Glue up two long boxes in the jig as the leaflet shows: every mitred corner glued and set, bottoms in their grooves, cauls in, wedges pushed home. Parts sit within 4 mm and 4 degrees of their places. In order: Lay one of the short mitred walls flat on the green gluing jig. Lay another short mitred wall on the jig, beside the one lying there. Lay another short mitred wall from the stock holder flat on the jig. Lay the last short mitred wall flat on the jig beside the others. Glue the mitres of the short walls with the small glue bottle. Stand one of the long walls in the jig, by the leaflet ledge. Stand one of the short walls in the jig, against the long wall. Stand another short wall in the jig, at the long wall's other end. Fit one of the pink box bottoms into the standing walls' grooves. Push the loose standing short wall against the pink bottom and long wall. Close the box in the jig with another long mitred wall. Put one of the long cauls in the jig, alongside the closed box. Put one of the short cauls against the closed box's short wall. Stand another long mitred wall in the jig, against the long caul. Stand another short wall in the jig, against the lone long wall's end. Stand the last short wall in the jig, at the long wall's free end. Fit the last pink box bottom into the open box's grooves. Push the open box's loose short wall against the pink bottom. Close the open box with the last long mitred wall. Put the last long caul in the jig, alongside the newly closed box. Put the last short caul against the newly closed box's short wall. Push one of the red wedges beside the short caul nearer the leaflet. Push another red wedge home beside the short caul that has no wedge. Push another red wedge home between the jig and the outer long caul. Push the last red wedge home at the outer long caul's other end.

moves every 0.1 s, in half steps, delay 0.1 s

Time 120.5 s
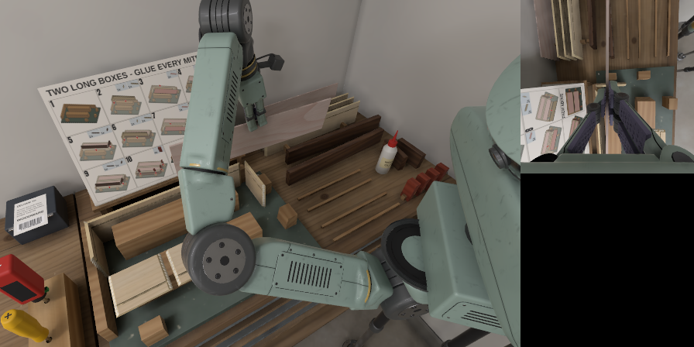C545 R491597386516596525543516411003e482595300

R424528418501506502500e518500411
R423530421503506503500e521506412
R422532423516504507500e524524402
R423536431529500514500e526546391
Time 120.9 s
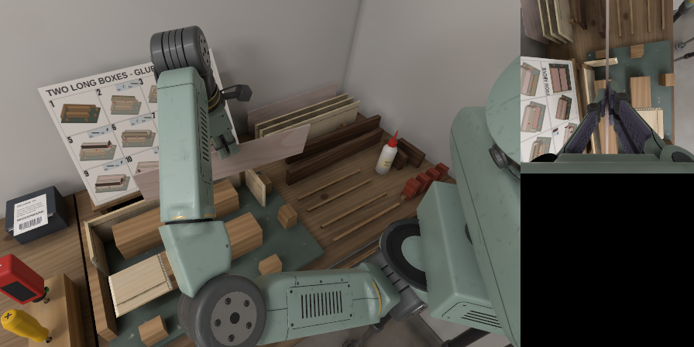C545 R476603370515595529539521410003e486597282

R423540436542496520500e525582385
R429538446550496523500e523614396
R437544456555494524500e532638401
R447544465555494525500e537646421
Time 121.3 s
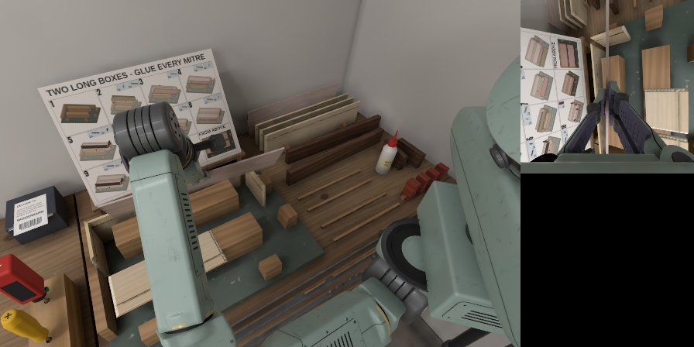C545 R461612359500581559536555424003e492619259

R458546471553494526500
R468552478553494526500
R478564487548494524500
R484572491540494521500
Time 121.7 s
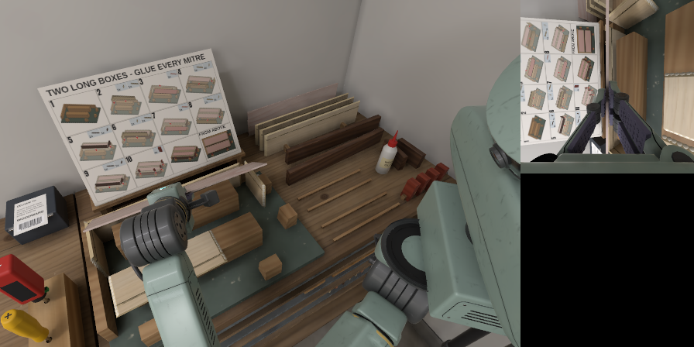C545 R453625354483549586524586456003e502653250

R492550497524496512500
R497526499511498506500
hold
hold
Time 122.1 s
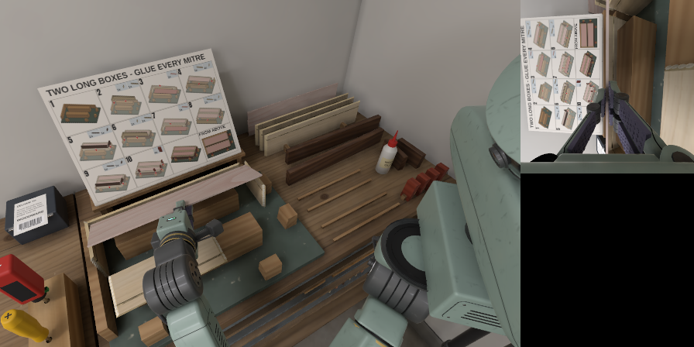C545 R453630354479541589520591463003e509667250

hold
hold
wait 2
R498522501502498499500
R496540501
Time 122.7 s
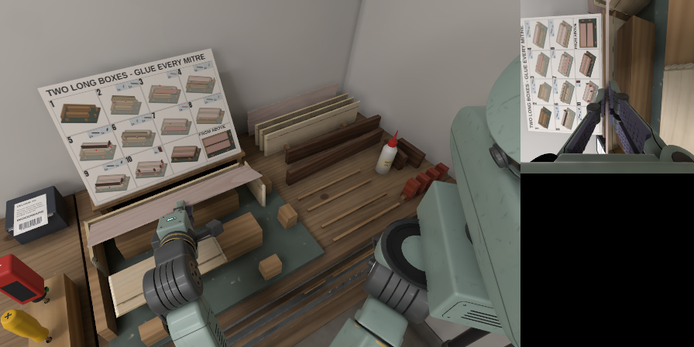C545 R453631354479541589521590463003e509668250

R496538501
R500518500
hold
hold
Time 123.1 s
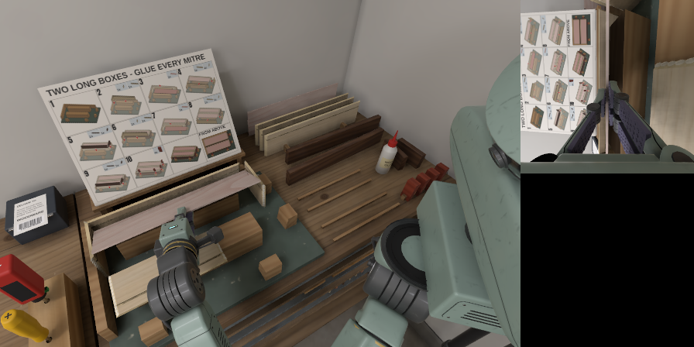C545 R452636354479541589521591464003e511672251

hold
R501506497495500498511
R502512493487498494524
R502518495473496487500
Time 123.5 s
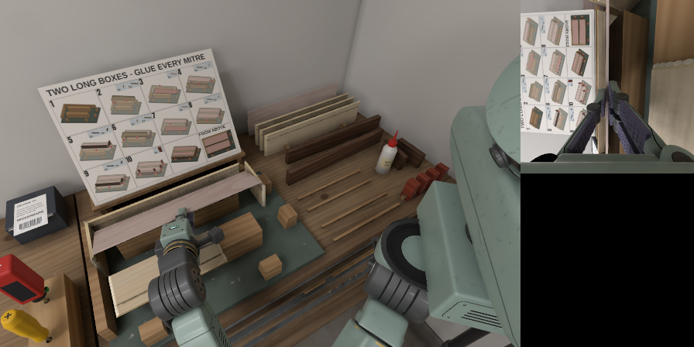C545 R452637353479543588522590461008e511670250

R502520499463494482500
R501524504454492482500
R501526502451488485500
R501520502448486488500
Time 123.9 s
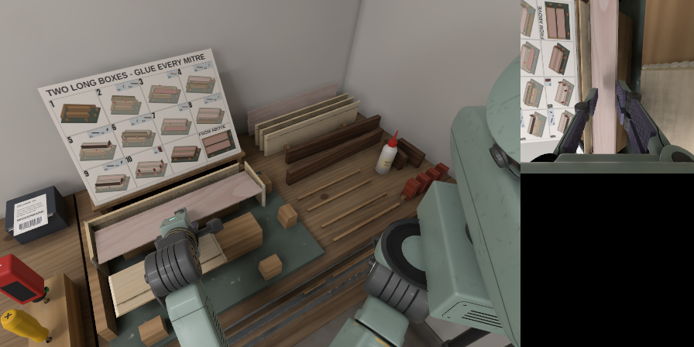C545 R453642353482567572534573440030e503651249

R501514504450486492504
R502506510450488494500
R501500513457490495500
R494496511471494498500
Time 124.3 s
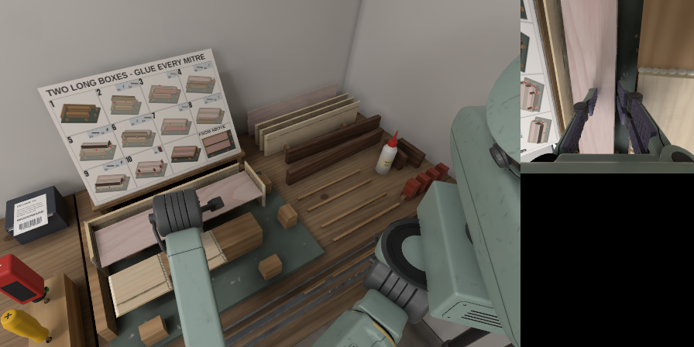C545 R453644355481589542544546423034e494629256

R487498510
R481500507
R480500510
R485500510
